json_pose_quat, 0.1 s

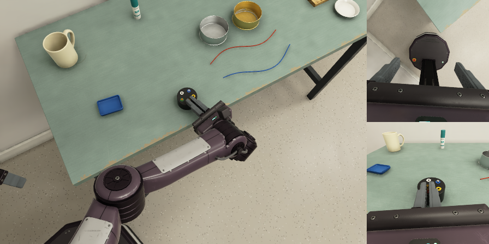R 669 -278 50, 54 80 -24, 83 -55 4, 4. L 305 41 254, 0 0 -100, 0 -100 0, 110. Camera 306 -361 808, 36 11 -93, 28 -96 0
{"right": {"position": [0.669, -0.278, 0.050], "rotation": [0.278, -0.686, -0.383, -0.552], "gripper": 0.004}, "left": {"position": [0.305, 0.041, 0.254], "rotation": [0.001, -1.000, 0.000, 0.001], "gripper": 0.110}}

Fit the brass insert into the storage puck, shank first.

{"right": {"gripper": 0.014}, "left": {"rotation": [0.001, -1.000, 0.000, 0.000]}}
